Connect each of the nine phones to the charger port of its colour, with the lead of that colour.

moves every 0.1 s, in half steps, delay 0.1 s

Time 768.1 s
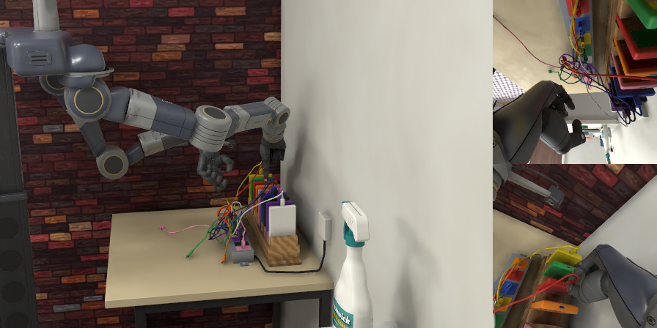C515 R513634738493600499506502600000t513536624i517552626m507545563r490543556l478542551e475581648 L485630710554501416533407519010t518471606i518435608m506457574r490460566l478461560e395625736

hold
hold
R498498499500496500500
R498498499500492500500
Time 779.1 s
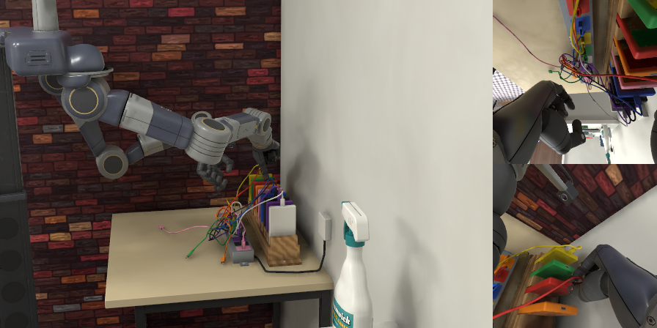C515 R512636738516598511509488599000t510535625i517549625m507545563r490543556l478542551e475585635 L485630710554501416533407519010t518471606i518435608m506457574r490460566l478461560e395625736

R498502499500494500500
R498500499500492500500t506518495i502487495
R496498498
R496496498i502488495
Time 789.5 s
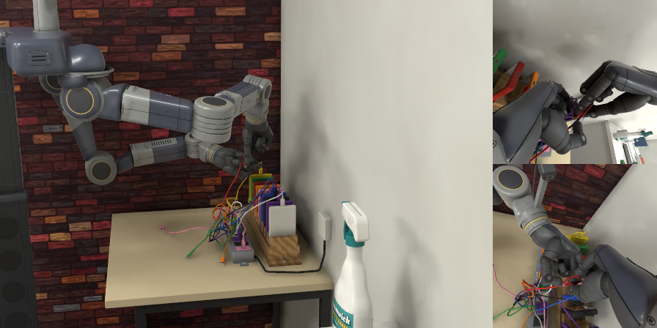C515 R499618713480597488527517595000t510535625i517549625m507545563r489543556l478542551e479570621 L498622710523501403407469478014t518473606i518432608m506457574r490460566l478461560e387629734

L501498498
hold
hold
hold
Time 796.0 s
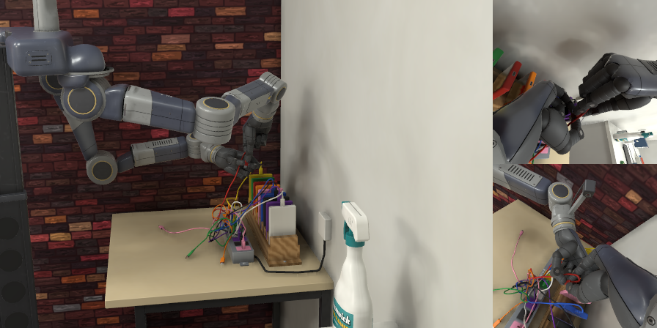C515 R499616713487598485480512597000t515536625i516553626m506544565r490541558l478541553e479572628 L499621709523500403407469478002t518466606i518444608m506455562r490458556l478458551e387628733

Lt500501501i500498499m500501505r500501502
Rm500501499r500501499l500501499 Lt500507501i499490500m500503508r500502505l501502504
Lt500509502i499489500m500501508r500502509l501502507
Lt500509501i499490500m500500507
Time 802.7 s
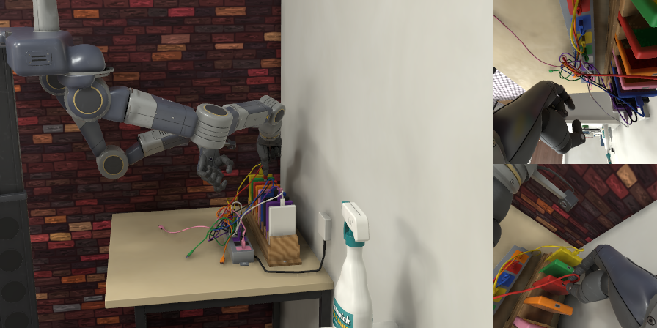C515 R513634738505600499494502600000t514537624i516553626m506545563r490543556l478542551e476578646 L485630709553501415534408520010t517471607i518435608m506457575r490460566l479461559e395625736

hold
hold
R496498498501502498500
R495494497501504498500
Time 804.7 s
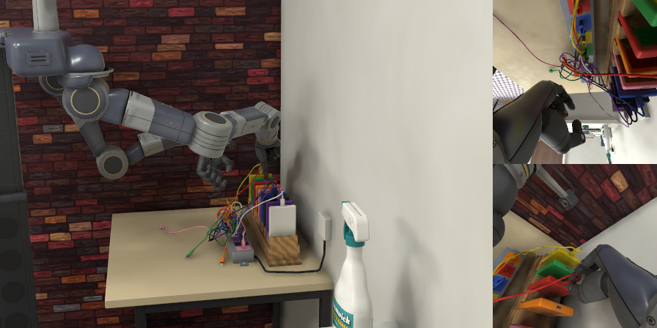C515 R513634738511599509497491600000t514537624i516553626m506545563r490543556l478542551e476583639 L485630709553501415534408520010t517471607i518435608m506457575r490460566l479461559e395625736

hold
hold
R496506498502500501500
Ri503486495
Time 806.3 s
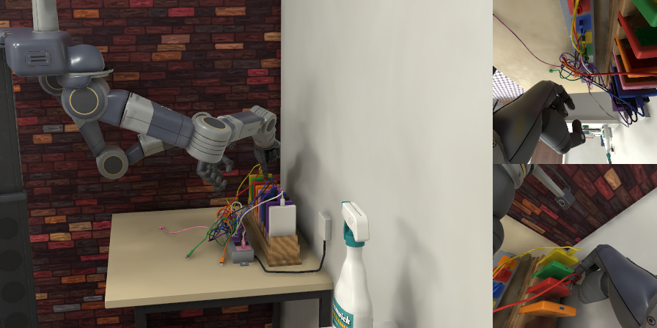C515 R513635738512599512505487599000t513538624i516553626m506545563r490543556l478542551e476584635 L485630709553501415534408520010t517471607i518435608m506457575r490460566l479461559e395625736

hold
hold
R497510496500502500500t504516495i503483493
R498510495500504500500e501498498
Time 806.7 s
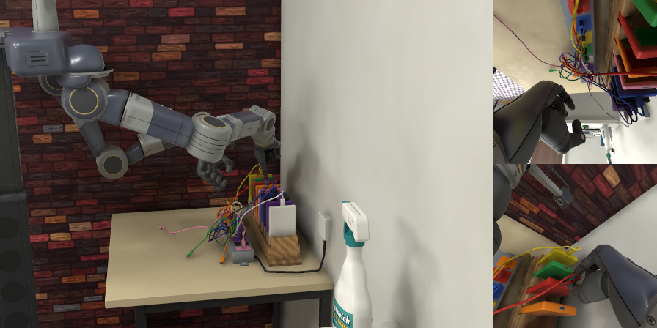C515 R513635738512599511507488599000t513538624i516553626m506545563r490543556l478542551e476584636 L485630709553501415534408520010t517471607i518435608m506457575r490460566l479461559e395625736

R498512495
R499512497497502501500
R499514497497502501500
R499514497498502499500
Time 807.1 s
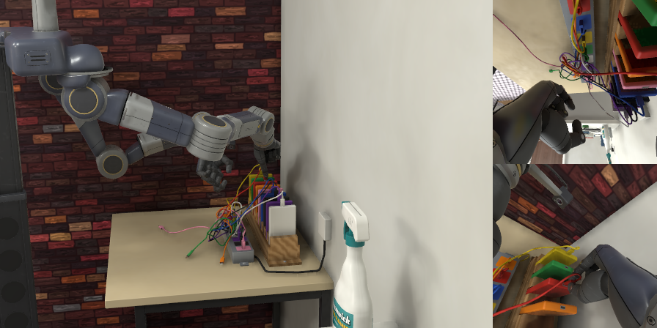C515 R513635738512599512509487599000t512538624i517553626m506545563r490543556l478542551e476583635 L485630709553501415533408520010t517471607i518435608m506457575r490460566l479461559e395625736

hold
hold
R497512496498498499500t504516494i503482492
R495512496499494497500
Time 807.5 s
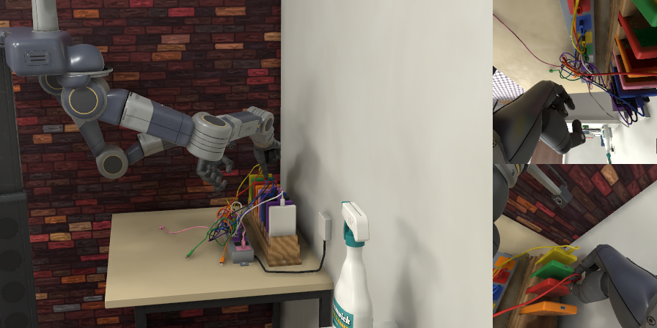C515 R513635738512599512510487599000t512538624i517553626m506545563r490543556l478542551e476583635 L485630709553501415534408520010t517471607i518435608m506457575r490460566l479461559e395625736

R495514497499494497500t505517494
R495514497499494497500
R495512497499494497500
R495512496
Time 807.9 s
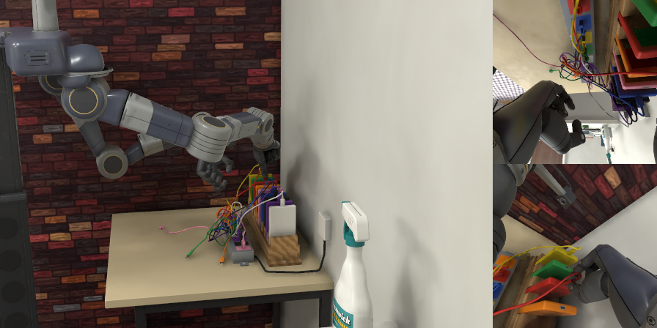C515 R512635738514598513506486599000t512539623i519553626m506545563r490543556l478542551e476584634 L485630709553501415534408520010t517471607i518435608m506457575r490460566l479461559e395625736

R495512496498498499500
hold
hold
R499510497497506501500t504514495i500484493
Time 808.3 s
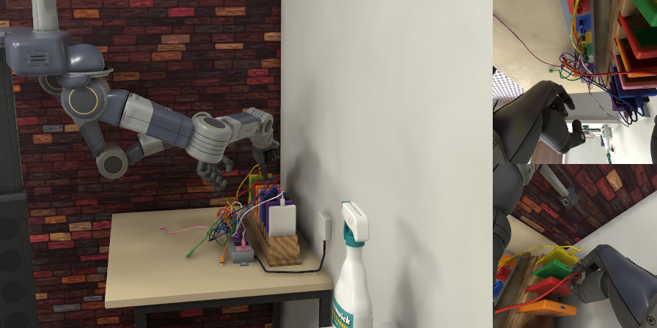C515 R512635738515598513504486599000t512539623i519553626m506545563r490543556l478542551e476584634 L485630709553501415534408520010t517471607i518435608m506457575r490460566l479461559e395625736

R498508499496512503500t504513496i500485494
R500506500496516503500t504512496i501486494
R500504500496518503500t505511497i502486495
R500502500496516503500
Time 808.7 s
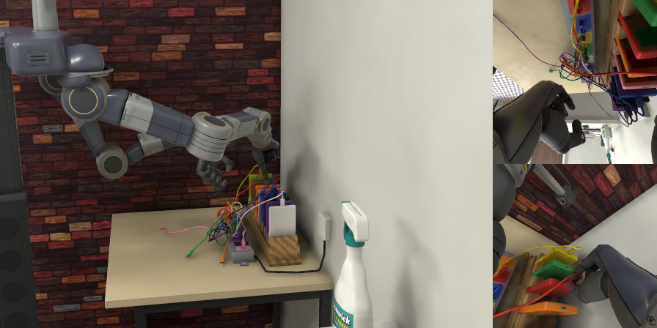C515 R512635738515598511512488599000t511539623i516554626m506545563r490543556l478542551e476583634 L485630709553501415534408520010t517471607i518435608m506457575r490460566l479461559e395625736

R500500500496514503500t505511497i502487495
R500500500497510501500
hold
Ri502488496
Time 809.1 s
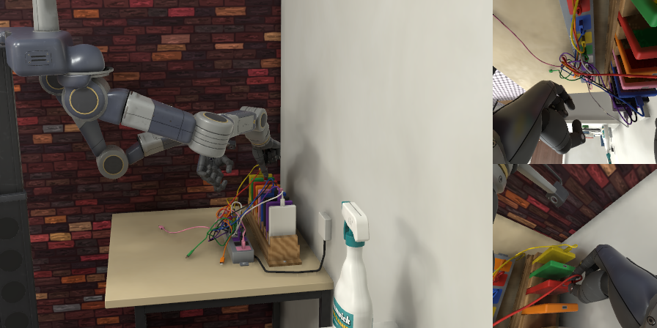C515 R513635738514599507522490597000t511537624i516553626m506545563r490543556l478542551e477581635 L485630709553501415534408520010t517471607i518435608m506457575r490460566l479461559e395625736

L498500499
hold
R498500499500498500500
R498498499500494500500e503494504
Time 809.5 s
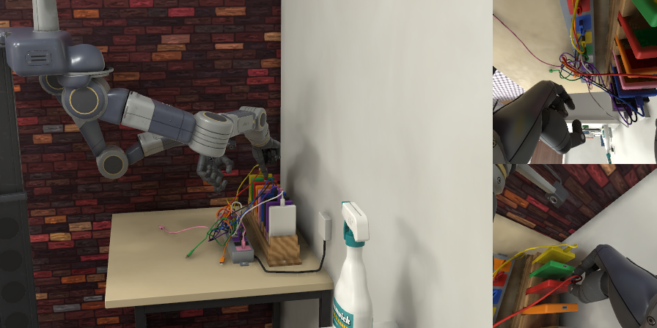C515 R513635738514599507522490597000t511537624i516553626m506545563r490543556l478542551e477581635 L485630709553501415534408520010t517471607i518435608m506457575r490460566l479461559e395625736

R496498498500492500500
R498496499500494500500
R497496501
hold
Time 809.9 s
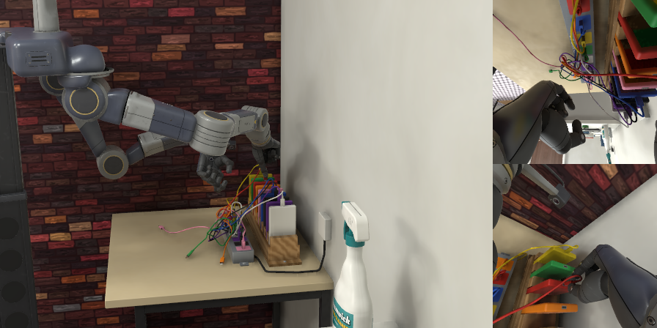C515 R512635738514599508518490598000t511537624i516553626m506545563r490543556l478542551e477580635 L485630709553501415534408520010t517471607i518435608m506457575r490460566l479461559e395625736

hold
hold
R498494499 Lt500503500i500497500
R498490499 L496498500501500498500
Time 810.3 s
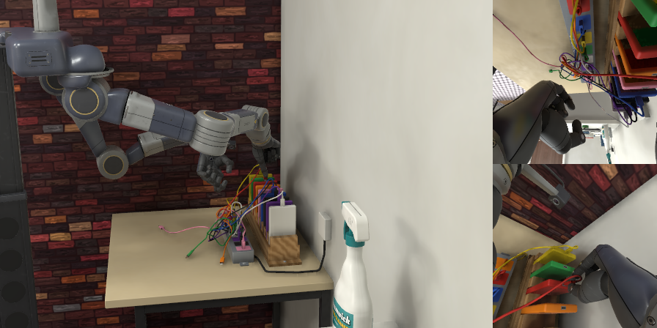C515 R512634738514599508517490598000t511537624i516553626m506545563r490543556l478542551e477580635 L485630709553501415534408520010t517471607i518435608m506457575r490460566l479461559e395625736

R498484499 L484486501503504490500
R496478500 L471474504504506482500
R491476500499498502500 L469470505505508476500
R486476498497498505500 L473472505508510470500
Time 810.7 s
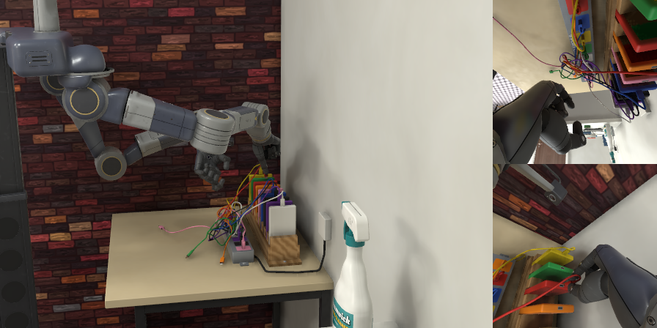C515 R513632738514599508517490598000t511537624i516553626m506545563r490543556l478542551e477579635 L483628710551500414530406518014t517473607i518432608m506457575r490460566l479461559e393626736

R485476495497498507500 L481476507508510464500
R487476489497498507500 L488480507509510462500
R482476482497498507500 L492484507510510460500
R477474474497498507500 L496486505511510459500
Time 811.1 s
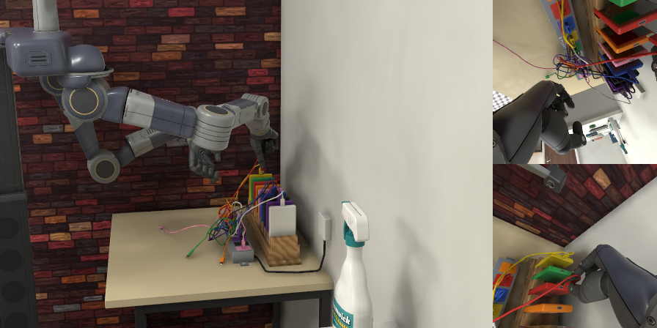C515 R510626737509599506516493598000t511537624i516553626m506545563r490543556l478542551e478577634 L478622711544493410504401510014t517473607i518432608m506457575r490460566l479461559e388628736

R473472458497498507500 L498486504511508459500
R471472444497498507500e500488449 L500488504510506460500
R475474437498496508500e498486444 L502492505510504460500
R481478438497496507500e495494451 L504492506510504460500
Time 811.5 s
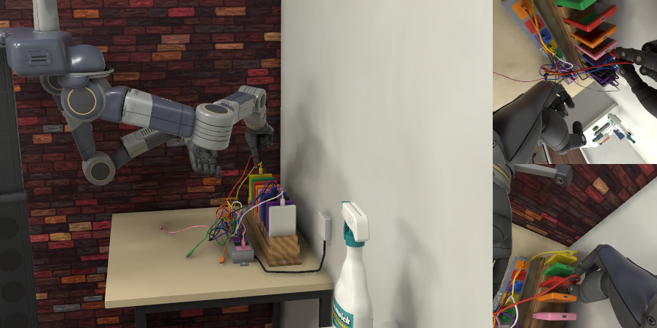C515 R504621728504600504515496599000t511537624i516553626m506545563r490543556l478542551e478575626 L478619712535488407474403503014t517473607i518432608m506457575r490460566l479461559e384629735

R485482444497498507500e493500459 L505492507511504459500
R486486451497498507500e493498463 L509494509511504459500
R487490463497498507500 L509496509512502461500
R485492475496498509500 L512496508513502460500
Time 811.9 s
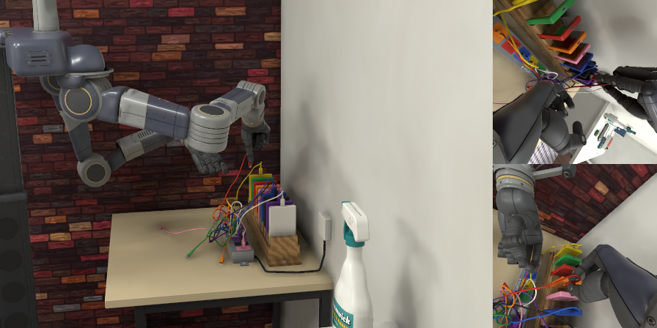C515 R501617716499600502513498599000t511537624i516553626m506545563r490543556l478542551e477574615 L479618714528486405446416496014t517473607i518432608m506457575r490460566l479461559e381630734

R488496488496496509500 L514498507515502460500
R494498495497496507500 L517500506516500461500
L522502506518500462500
L526506506520500463500
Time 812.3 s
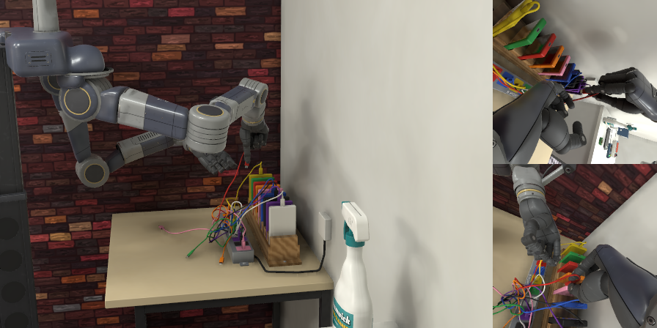C515 R499616712493600499511502599000t511537624i516553626m506545563r490543556l478542551e477573614 L482617715523489403424436489014t517473607i518432608m506457575r490460566l479461559e380631734

L529508505519498465500
L534512503517496468500
L539516503515490469500
L539518503511486472500
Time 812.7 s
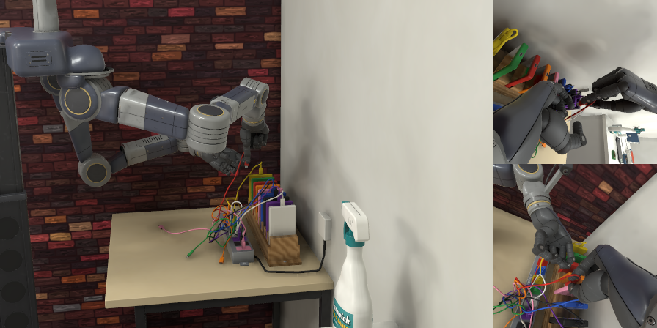C515 R499616712492600499511502599000t511537624i516553626m506545563r490543556l478542551e477573614 L489620716522497403410460481014t517473607i518432608m506457575r490460566l479461559e382630734

L522512504508490484500
hold
L497498501501498498500
hold
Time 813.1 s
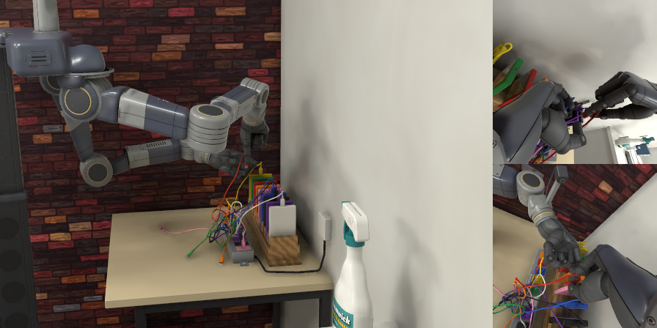C515 R499616712492600499511502599000t511537624i516553626m506545563r490543556l478542551e477573614 L495623717528500404407473473014t517473607i518432608m506457575r490460566l479461559e383630733

hold
L506498492501498494500t500496500i500504500
L512500484503496488500t500498499i500503499m500500499r500500499
L512498479502496492500t500497500i500504500m500499500r500500499
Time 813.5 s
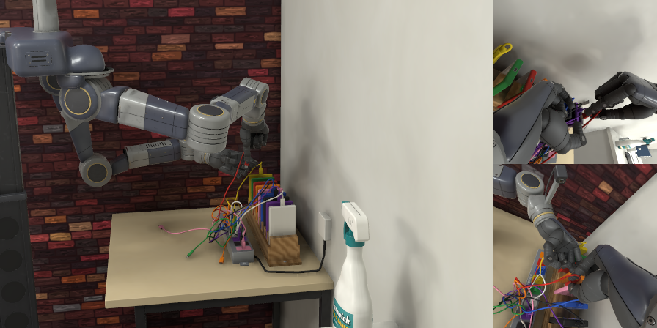C515 R499616712492600499511502599000t511537624i516553626m506545563r490543556l478542551e477573614 L496623716529499404407475472013t517473607i518433608m506457575r490460566l479461559e383630733

L509496477t500499499i500502499
L508494479t500497499i500504498m500500498r500500498l500500499
L505494480t500501500i500501500m500501500r500500501l500500501
L503494484t500499500i500503499m500500499r500500499l500500499
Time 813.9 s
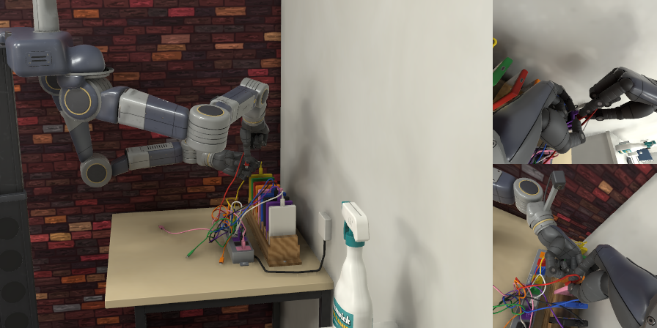C515 R499616712492600499511502599000t511537624i516553626m506545563r490543556l478542551e477573614 L499622712530499405407479470009t517470606i518437607m506456574r490460565l479461559e383630732

L502494487t500501501i500499501m500500501r500500501l500500501
L500496491
hold
hold
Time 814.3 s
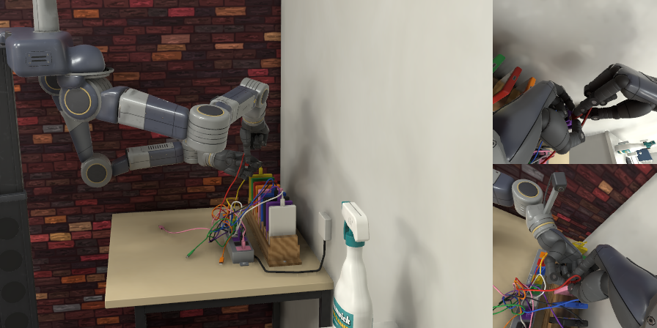C515 R499616712492600499511502599000t511537624i516553626m506545563r490543556l478542551e477573614 L500621709531499405407479470008t517470606i518438607m506457573r490460565l479461559e384630732

hold
L498498499t500495500i500505500
hold
Li500505500
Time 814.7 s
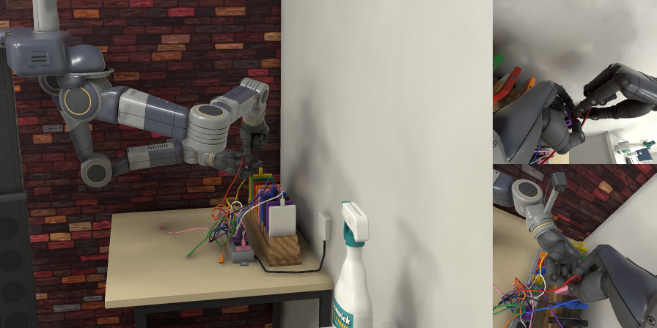C515 R499616712492600499511502599000t511537624i516553626m506545563r490543556l478542551e477573614 L500621709531499405407479470007t517469606i518438608m506457574r490460566l479461560e384630732

L498498499t501502500i501505500
Li500503500
Lt501499499i501502499
Lt501495498i501504497m500500498r500500497l500500498
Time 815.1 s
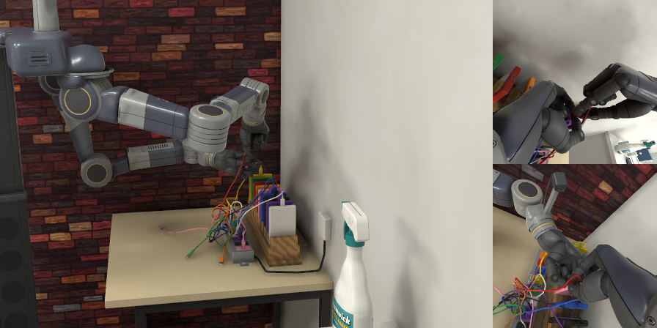C515 R499616712492600499511502599000t511537624i516553626m506545563r490543556l478542551e477573614 L500621709531499405407479470004t518468607i519443608m506457574r490460566l479461560e384630732

Lt500492497i501506496m500500497l501500497
Li501506497m500500497r500500497
Lm500500497r500500497l501499497
Lm500500497r500500497
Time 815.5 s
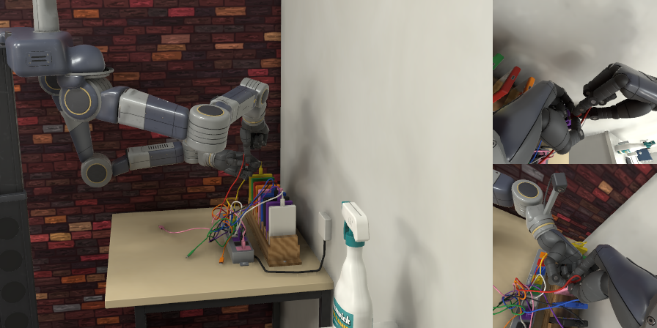C515 R499616712492600499511502599000t511537624i516553626m506545563r490543556l478542551e477573614 L500621709530499405407479470001t517466606i519444607m507457571r490460563l479461557e384630732

Li501506497m500500497l500500498
Lt501494498m500500497r500500497l500500498
Rt504508498i501493497m500499502r500499502l500499501
Rt504499499i500503499m500500506r500498505l501499503 Li501507497m500500497r500499497l500499498
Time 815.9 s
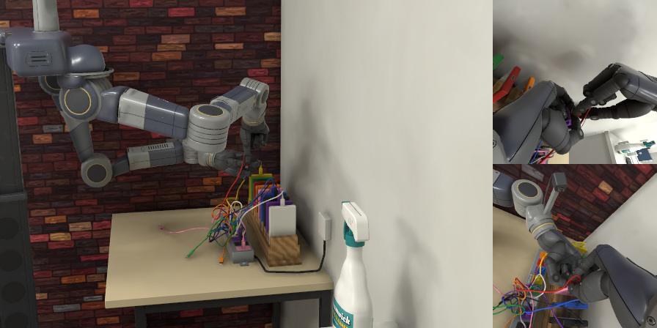C515 R499616712492600499511502599000t511537624i516553626m506545563r490543556l478542551e477573614 L500621709530499405407479470001t517466606i519444608m507456568r490460560l479460554e384630732

Rt504494500i499510499m500498508r500496507l501498507
Rt504493500i499511499m500499505r500498508l501499504
Rt503494500m500500503 Lt501493497m500499498r500499499l500499498
Rt502495501i499504501m500500502l500500502
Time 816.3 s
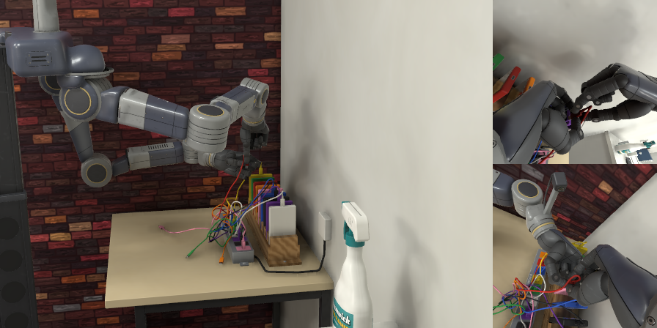C515 R499616712492600499511502599004t514533624i516560625m506544570r490540563l479540556e477573614 L500621709530499405407479470001t517466606i519444608m507456565r490459557l479459552e384630732

Rt500499501m500500502
Rm500500502r500500501 Lm500499499r499499499
Rt499502500i500499500m500500502l500500501
hold
R498496499500498500500
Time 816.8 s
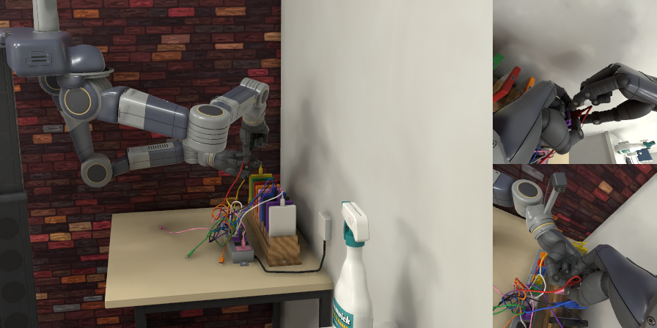C515 R499616712492600499511502599009t515529625i515564626m506544573r490540566l478540558e477573614 L500621709531499405407479470002t517466606i519444608m507455563r490458556l478458551e384630732

R500494500500492500500
R502494501499484502500l501499501
R501494503497478501500
R499494502497474501500
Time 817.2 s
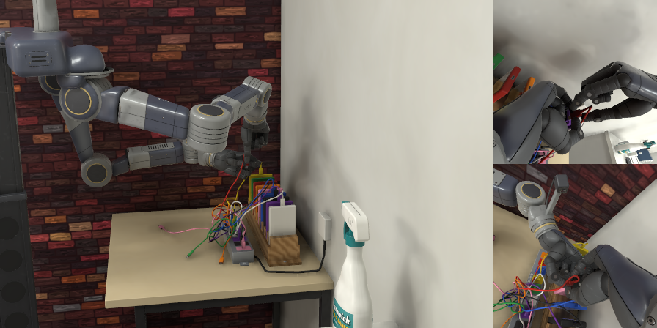C515 R499616712492600498507502600008t515530625i515564626m506544574r490540566l478540559e477573615 L500621709531499405407479470002t517466606i519444608m507455563r490458556l478458551e384630732

R499496502497472501500
R497498501496476503500
R497498501497480501500
R498498499500488500500
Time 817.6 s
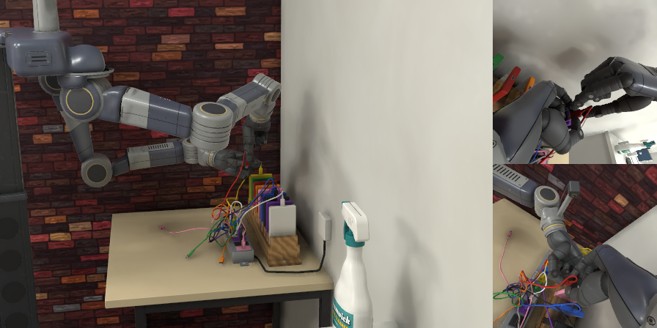C515 R500615712491599494485504599008t515530625i515564626m506544574r490540566l479539560e478573621 L500621709531499405407479470002t517466606i519444608m507455563r490458556l478458551e384630732

R497498501500496500500
hold
hold
R497498496507504499500e496506485
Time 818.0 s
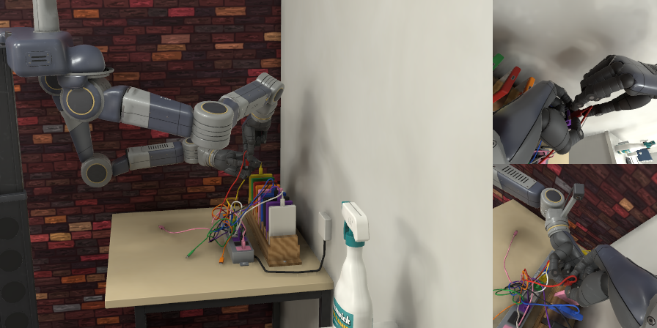C515 R500615712492599494480505598008t515530625i515564626m506544574r490540566l479539560e478573623 L500621709531499405407479470002t517466606i519444608m507455563r490458556l478458551e384630732

R496498494517508497500
R495498491520508496500
R495496493517508497500
R495498497512504499500
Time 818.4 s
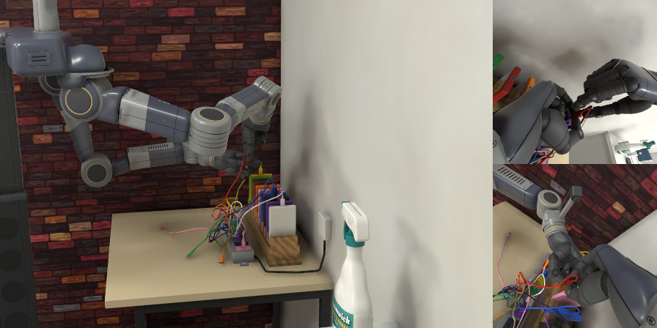C515 R500615712493600503484496599008t515530625i515564626m506544574r490540566l479539560e476577617 L500621709530499405407479470002t517466606i519444608m507455563r490458556l478458551e384630732

hold
hold
hold
R498498499499508497500t500505500i500495500
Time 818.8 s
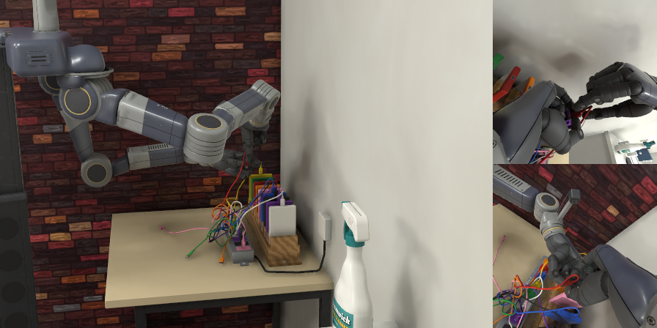C515 R499615712494599509486491599008t515530625i515564626m506544574r490540566l479539560e475579614 L500621709531499405407479470002t517466606i519444608m507455563r490458556l478458551e384630732

R500496500497512496500t500506500i501494500
R497498501497508496500t500506500i501494500
Rt500506500i501494500
R497500501t500506500i501494500
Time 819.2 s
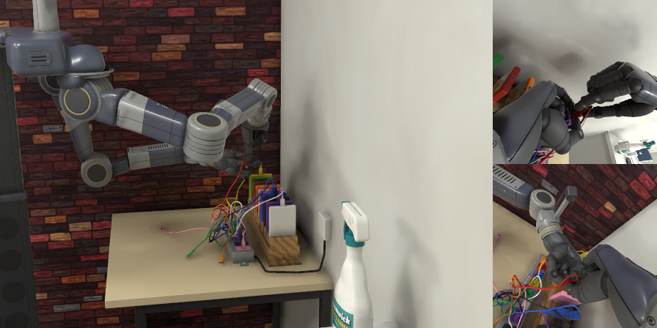C515 R500614712496600507491492599001t515535625i516559626m506544574r490540566l479539560e475578613 L500621709530499405407479470002t517466606i519444608m507455563r490458556l478458551e384630732

Rt500502500i501494500
Rt500505498i500494498
Rt500511497i501489497m500500498r500500498l500500498
Rt501516495i502486495m500500497r500500497l500500497
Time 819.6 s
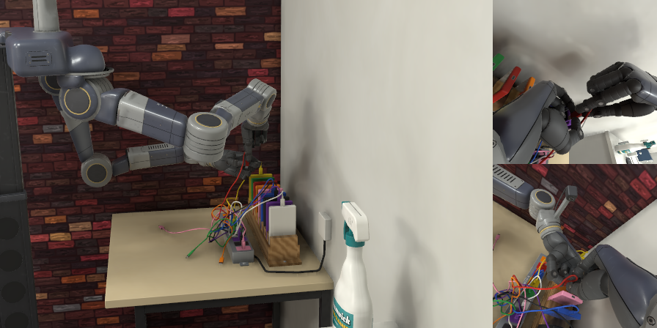C515 R500614712496600507491492599000t515537625i516554626m506544574r490540566l479539560e475578613 L500621709531499405407479470002t517466606i519444608m507455563r490458556l478458551e384630732

Rm500500497l501500497
Rt502516495i503486495m500500497r500500497l501500497
Rt502519495i503486495m500500497r500500497
Rm500500497l500500498
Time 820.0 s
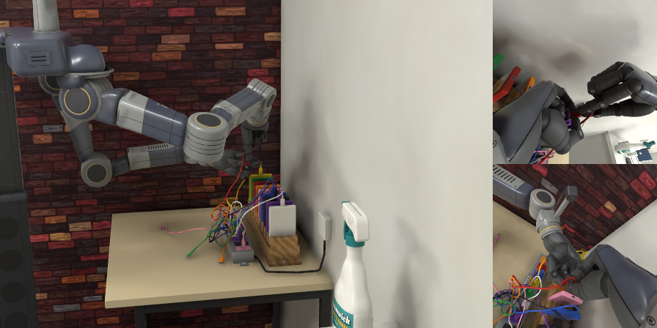C515 R500614712496600507491492599000t514537626i517551625m506544571r490540563l479539556e475578613 L500621709531499405407479470002t517466606i519444608m507455563r490458556l478458551e384630732

Rt502518495i500489495m500500497r500500497l500500498
Rt502519494i499488495m500500497l500500498
Ri499486494m500500497r500500497l500501498
Rm500500497
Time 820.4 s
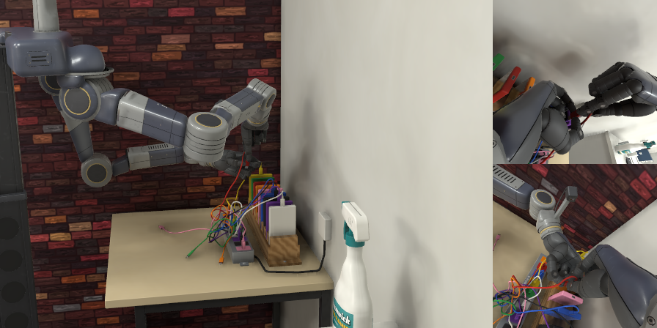C515 R499614712496600507491492599000t513539626i518552626m506544567r491540560l479539554e475578613 L500621709531499405407479470002t517466606i519444608m507455563r490458556l478458551e384630732

Rt503515495i502488495m500500499
Rt503505498i501497499m500500504r499500503l500500503
Rt502496499i499507500m500499507r500499504l500499503
Rt502493499i499510500m500499508r500501507l500499506
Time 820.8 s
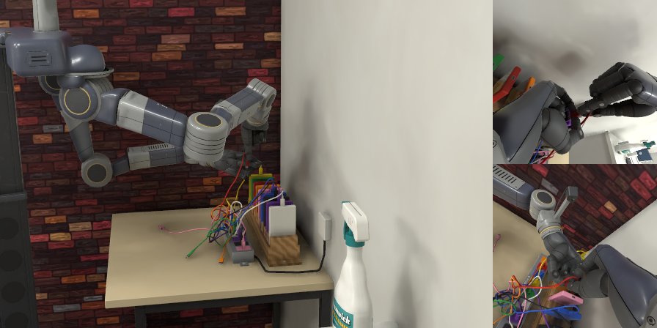C515 R499614712496600507491492599000t513539626i516552626m506544565r490540559l479540553e475578613 L500621709531499405407479470001t517465606i519443608m507455563r490458556l478458551e384630732

Rt502493498i499510499m500500506r500501504
Rt501494499m500500502r500501503
Rt500498500i499502500m500501501r500500502l500500502
hold
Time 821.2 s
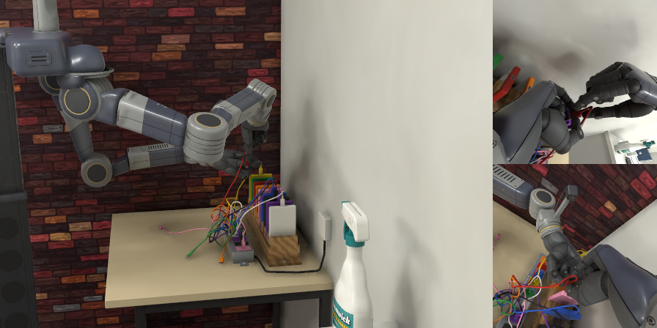C515 R500615712496600507491492599006t515532624i516562625m506543574r490540565l479539559e475578613 L500621709530499405407479471001t517465606i519444608m507455563r490458556l478458551e384630732

hold
Ri500499500
hold
R496502500e502494501
hold
R497500501
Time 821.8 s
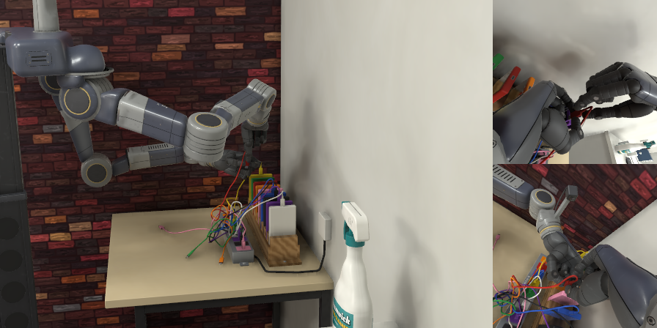C515 R499615712496600507491492599006t515531624i515562625m507544574r490540566l479539560e475578613 L500621709530499405407479470001t517465606i519444608m507455563r490458556l478458551e384630732

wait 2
Rt500501500
R498500499500504500500t500505500i501495500
R498498499499508502500t500505500
R498498499t500505500i501495500
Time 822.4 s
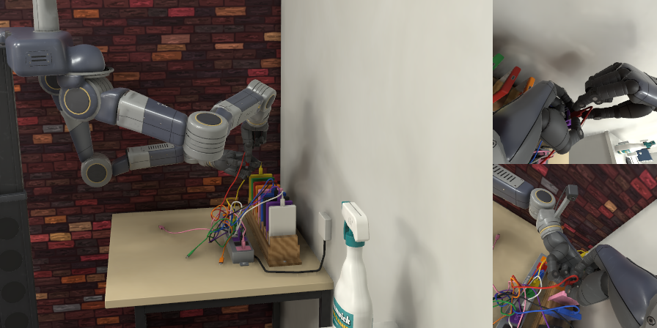C515 R500615712496600507492492599005t515533625i516561625m507544574r490540566l479539560e475577613 L500621709531499405407479470001t517465606i519444608m507455563r490458556l478458551e384630732

Rt500505500i500495500
Rt500505500i500495500
Rt500500499i501495500
Rt500505498i501496498r500500499l500500499
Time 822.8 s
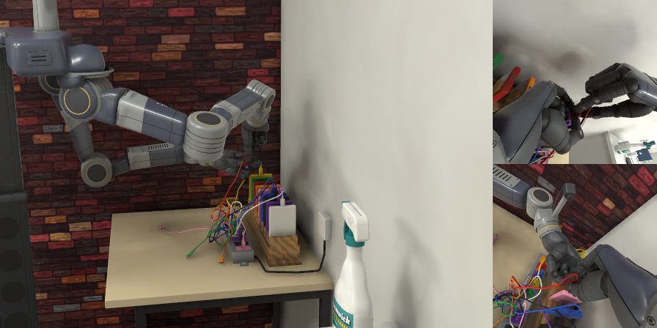C515 R500615712496600507495493600000t515537625i516556626m507544574r490540566l479539560e475577612 L500621709531499405407479470001t517465606i519444608m507455563r490458556l478458551e384630732

Rt501512496i502490496m500500498r500500498l500501498
Rt501516496i502487495m500500497r500500497l501500497
Rm500500497r500500497l501501497
Rm500500497r500500497
